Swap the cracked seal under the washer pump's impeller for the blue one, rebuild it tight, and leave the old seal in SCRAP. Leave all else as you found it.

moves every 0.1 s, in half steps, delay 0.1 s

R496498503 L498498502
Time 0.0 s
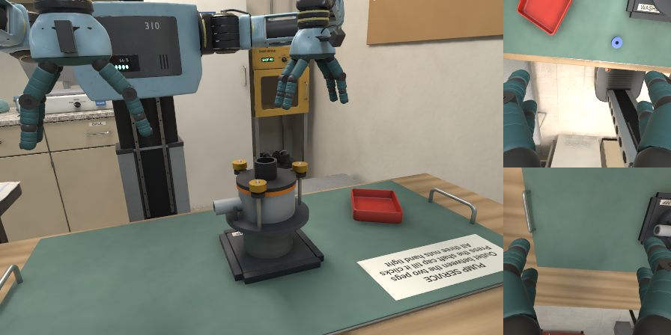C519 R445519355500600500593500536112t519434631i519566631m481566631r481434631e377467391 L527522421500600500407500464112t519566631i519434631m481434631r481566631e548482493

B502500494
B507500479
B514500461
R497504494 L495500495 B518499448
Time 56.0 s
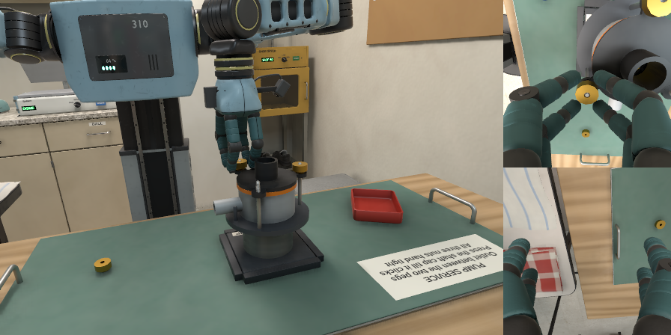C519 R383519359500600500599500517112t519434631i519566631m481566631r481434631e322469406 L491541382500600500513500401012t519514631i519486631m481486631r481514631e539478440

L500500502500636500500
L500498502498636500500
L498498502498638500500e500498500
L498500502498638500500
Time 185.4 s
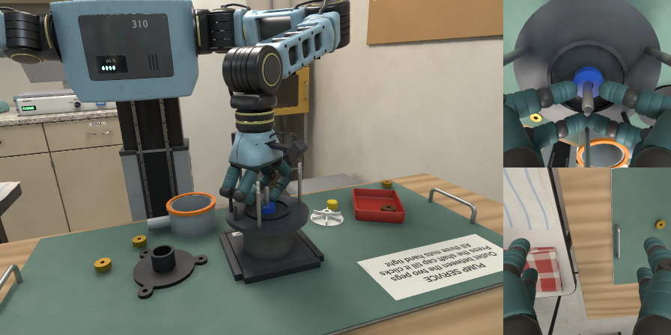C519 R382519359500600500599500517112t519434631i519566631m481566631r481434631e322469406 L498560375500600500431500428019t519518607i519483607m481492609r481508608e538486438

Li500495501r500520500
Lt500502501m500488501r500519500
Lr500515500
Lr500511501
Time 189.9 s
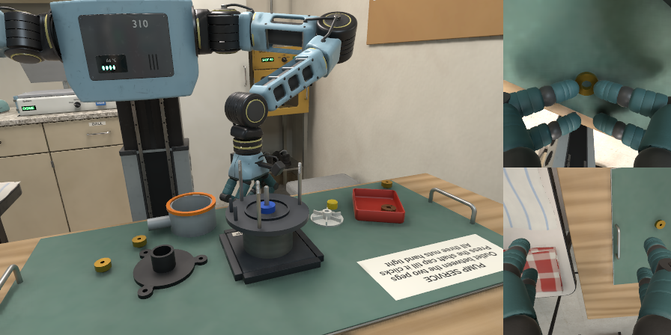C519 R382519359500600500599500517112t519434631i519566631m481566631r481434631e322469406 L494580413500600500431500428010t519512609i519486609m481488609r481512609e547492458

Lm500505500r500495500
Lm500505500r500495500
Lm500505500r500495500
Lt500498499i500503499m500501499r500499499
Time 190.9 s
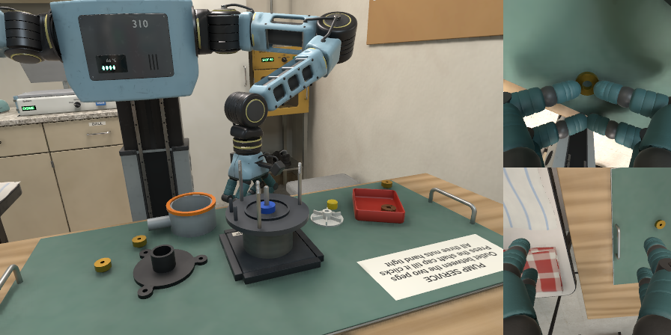C519 R383519359500600500599500517112t519434631i519566631m481566631r481434631e322469406 L494579413500600500431500428010t519513609i519487609m481494608r481506608e547491458

L498482502
hold
L500494500i500507496m500505497
hold
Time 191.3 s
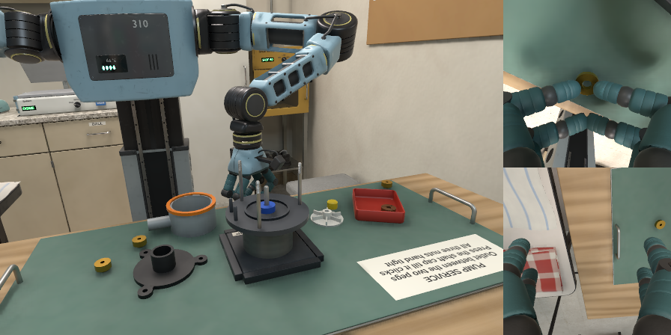C519 R383519359500600500599500517112t519434631i519566631m481566631r481434631e322469406 L494577414500600500431500428010t519513609i519487609m481494608r481506608e547491459

hold
hold
L498484502
L500464500
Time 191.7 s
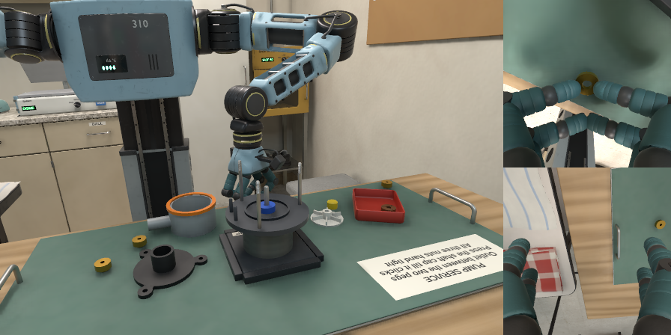C519 R383519359500600500599500517112t519434631i519566631m481566631r481434631e322469406 L494576413500600500431500428010t519513609i519487609m481494608r481506608e548491459

L500436490
L503416477
L503394465
L503382455
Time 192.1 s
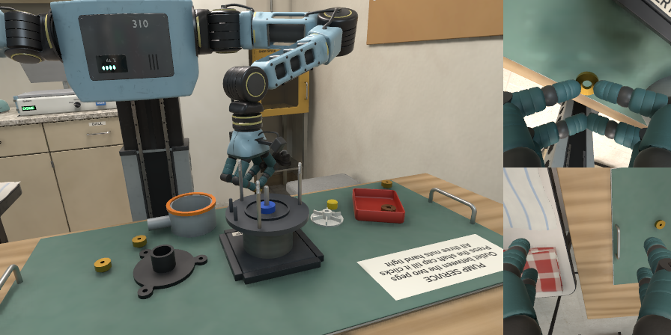C519 R383519359500600500599500517112t519434631i519566631m481566631r481434631e322469406 L494563410500600500431500428010t519513609i519487609m481494608r481506608e548487461

Re504500497 L504378447e494460477
L505384439
L508408416
L509436396
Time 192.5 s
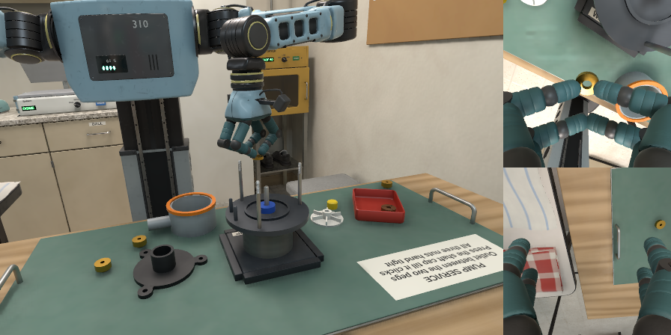C519 R383519359500600500599500517112t519434631i519566631m481566631r481434631e322469406 L495543399500600500431500428010t519513609i519487609m481494608r481506608e547481456

L510468381
L511494383
L508520406
L507540436i500507495
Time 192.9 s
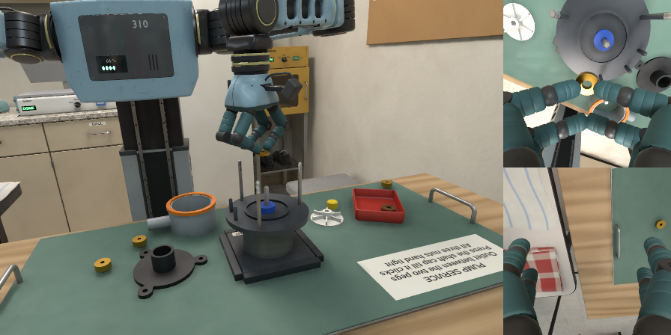C519 R383519359500600500599500517112t519434631i519566631m481566631r481434631e322469406 L497540379500600501431500428010t519513609i519487609m481494608r481506608e541479442

L503548469
L502544490
L500528500
hold
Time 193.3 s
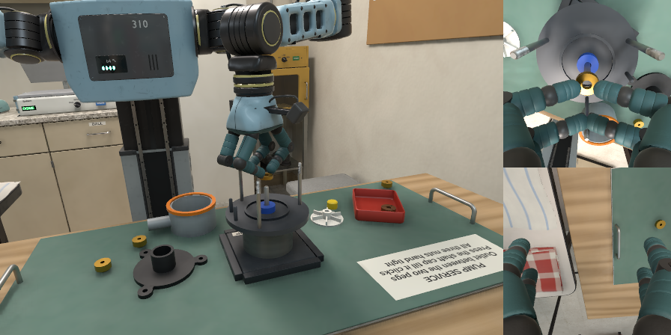C519 R383519359500600500599500517112t519434631i519566631m481566631r481434631e322469406 L498548375500600500431500428010t519513609i519487609m481494608r481506608e539482439

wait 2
L500500502
hold
L500502502
L500504502
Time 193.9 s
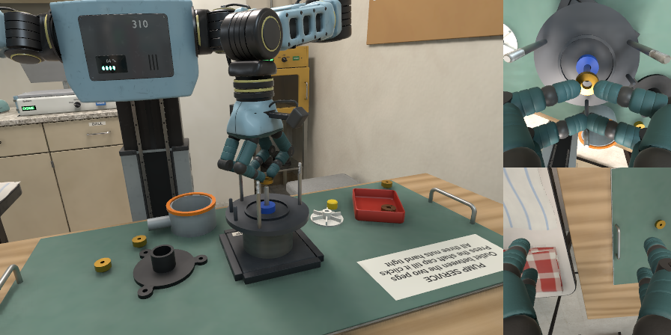C519 R382519359500600500599500517112t519434631i519566631m481566631r481434631e322469406 L498548375500600500431500428010t519513609i519487609m481494608r481506608e539482439

L500506502
L500506502
L500508502
L498508502
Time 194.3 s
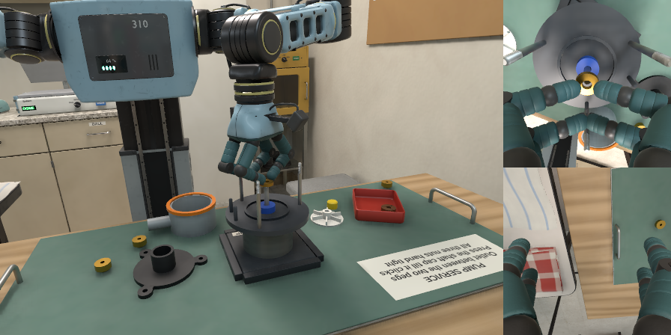C519 R382519359500600500599500517112t519434631i519566631m481566631r481434631e322469406 L498549375500600500431500428010t519513609i519487609m481494608r481506608e539483439

L498508502
L498508502
L500508502i500508494
L500508502e495494495
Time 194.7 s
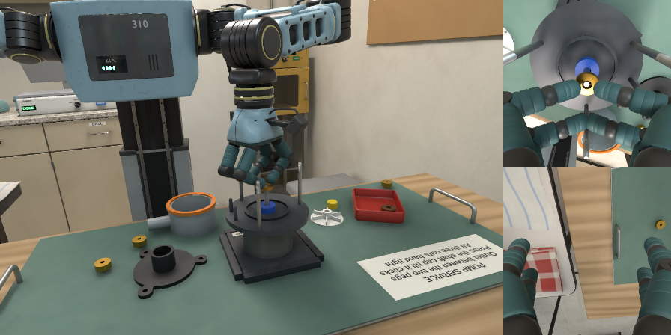C519 R382519359500600500599500517112t519434631i519566631m481566631r481434631e322469406 L498551375500600500431500428010t519513609i519487609m481494608r481506608e538483439

Le497494496
hold
hold
L500512502
